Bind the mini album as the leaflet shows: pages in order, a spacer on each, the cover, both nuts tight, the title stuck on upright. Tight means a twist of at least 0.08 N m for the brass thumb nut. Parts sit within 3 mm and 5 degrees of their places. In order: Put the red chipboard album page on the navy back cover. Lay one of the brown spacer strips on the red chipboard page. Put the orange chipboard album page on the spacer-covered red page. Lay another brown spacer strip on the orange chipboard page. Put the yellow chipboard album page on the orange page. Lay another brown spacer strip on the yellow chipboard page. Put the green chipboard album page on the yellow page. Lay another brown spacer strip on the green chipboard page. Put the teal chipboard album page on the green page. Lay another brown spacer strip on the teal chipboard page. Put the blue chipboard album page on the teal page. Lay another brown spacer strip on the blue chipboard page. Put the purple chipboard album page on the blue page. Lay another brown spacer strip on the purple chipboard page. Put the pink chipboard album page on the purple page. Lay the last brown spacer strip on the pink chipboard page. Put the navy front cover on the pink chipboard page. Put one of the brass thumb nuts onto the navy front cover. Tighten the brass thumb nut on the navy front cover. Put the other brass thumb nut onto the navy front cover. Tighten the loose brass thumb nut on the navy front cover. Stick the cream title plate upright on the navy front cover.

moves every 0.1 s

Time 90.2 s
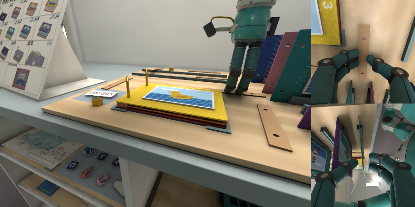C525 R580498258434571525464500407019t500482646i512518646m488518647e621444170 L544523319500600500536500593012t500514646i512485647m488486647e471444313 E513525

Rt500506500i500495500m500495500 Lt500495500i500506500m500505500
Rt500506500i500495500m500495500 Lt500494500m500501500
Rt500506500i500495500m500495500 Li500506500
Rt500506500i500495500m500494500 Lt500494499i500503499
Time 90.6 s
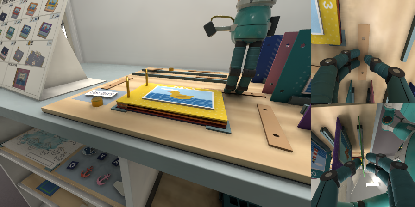C525 R580498258434571525464500407006t500489646i512513647m488512647e621444170 L544522319500600500536500593006t500510646i512486648m488487647e471444313 E513525

Rt500506500i500495500m500494500 Lt500497498i500505498m500504499
Rt500505500i500495500m500494500 Lt500495497i500508497m500506498
Rt500500499i500495500m500494500 Lt500495498m500507498
R500498500t500502499i500497500m500498499 L500501501
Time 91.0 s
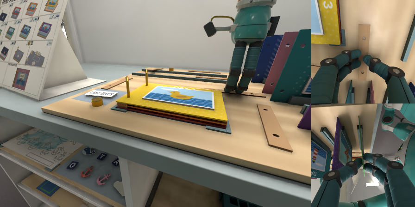C525 R580498258434571525464500407000t500491646i512508647m488507648e621444170 L544522319500600500536500593003t500509645i512489647m488489646e471444313 E513525

R500493501t500513494i500493497m500492496 L500499501
R500483501t500523488i500487493m500485492 L500490501
R500471501t500529482i500481489m500479488e500504498 L500476500
R500462500t500523486i500484491m500481490e501506500 L498464499
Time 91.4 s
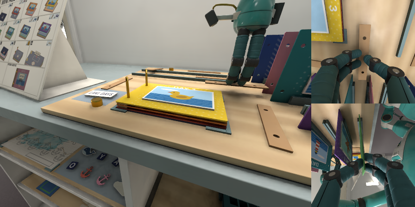C525 R580488258434571525464500407000t500494645i512507646m488507647e621445169 L544516319500600500536500593003t500509646i512489647m488489647e470442312 E513525

R501456501 L494458500
R501453501t500523486i500482491m500481490 L484465500
R500451501t500525485i500480490m500479489 L468480500500501500500
R499458500 L462493499499505500500
